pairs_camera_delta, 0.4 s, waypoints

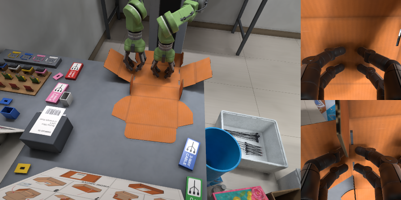R -76 -163 888, -6 74 67, 99 14 -7, 13, tips 18 -13 146, 18 15 147, -18 13 146, -18 -13 146. L 58 -133 891, -4 63 78, 99 14 -7, 19, tips 19 18 146, 18 -17 146, -18 -19 146, -18 20 147. Base. Camera 634, 3 -62 -79

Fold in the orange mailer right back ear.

R: position x=+0 y=-10 z=-30 rotation rx=-1.6 ry=-0.2 rz=+0.1 grip=+10 thumb thumb_x=+0 thumb_y=-6 thumb_z=+0 index index_x=+0 index_y=+4 index_z=+0 middle middle_x=+0 middle_y=+6 middle_z=+0 ring ring_x=+0 ring_y=-6 ring_z=+0 | L: position x=+2 y=+5 z=+11 rotation rx=+0.8 ry=+0.1 rz=+0.1 grip=+18 thumb thumb_x=-1 thumb_y=+8 thumb_z=+2 index index_x=+0 index_y=-10 index_z=+2 middle middle_x=+0 middle_y=-2 middle_z=+1 ring ring_x=+0 ring_y=+1 ring_z=+1
